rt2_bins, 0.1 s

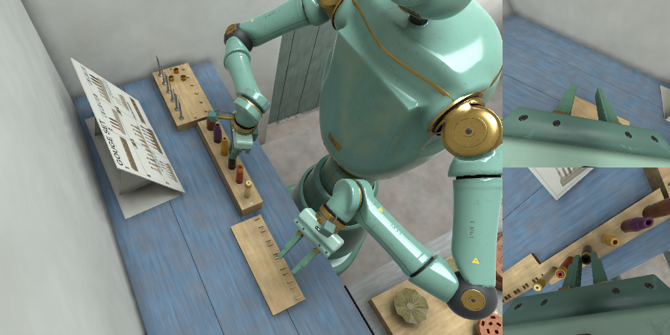R 406 -129 892, 19 -7 -98, -35 -94 -1, 18. L 438 246 964, 78 19 -60, 25 -97 1, 36. Base. Camera 688 425 1814, -28 -45 -85, -89 45 6

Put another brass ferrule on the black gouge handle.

0 128 128 128 128 128 128 181 128 128 128 128 128 128 172 128 128 128
